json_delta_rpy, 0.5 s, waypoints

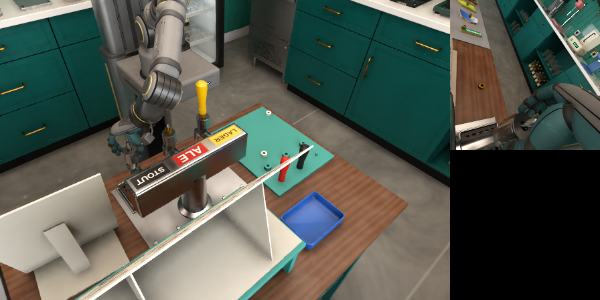R 416 -295 208, 0 0 -100, -80 -60 0, 43, tips 12 12 105, 20 67 106, 5 67 106. Base. Camera 968 -458 747, -54 46 -71, 63 77 2

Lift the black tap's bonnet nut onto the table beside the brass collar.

{"arm": {"position": {"x": 0.5, "y": -1.1, "z": -0.5}, "rotation": {"roll": 0.2, "pitch": 0.1, "yaw": 18.4}, "grip": 0.37, "thumb": {"thumb_x": -0.1, "thumb_y": 3.0, "thumb_z": 0.0}, "index": {"index_x": 0.0, "index_y": -11.1, "index_z": 0.0}, "middle": {"middle_x": 0.0, "middle_y": -11.6, "middle_z": 0.0}}, "base": {"forward": -0.4, "left": 0.3, "turn_left": 0.0}}
